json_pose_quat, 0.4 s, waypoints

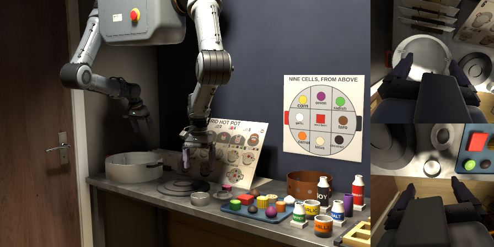R 91 -177 148, 0 -1 -100, 24 -97 1, 94. L 247 285 218, 34 0 -94, 0 -100 0, 94. Base. Camera -1079 -1147 540, 74 66 -15, 66 -75 -3
{"right": {"position": [0.091, -0.177, 0.148], "rotation": [0.003, 0.993, 0.121, -0.002], "gripper": 0.094}, "left": {"position": [0.247, 0.285, 0.218], "rotation": [0.001, -0.985, 0.000, -0.175], "gripper": 0.094}, "base": [0.000, 0.000, 0.000]}

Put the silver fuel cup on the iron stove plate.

{"right": {"position": [0.092, -0.178, 0.029], "rotation": [0.001, 0.993, 0.120, -0.001]}, "left": {"position": [0.246, 0.285, 0.218]}}
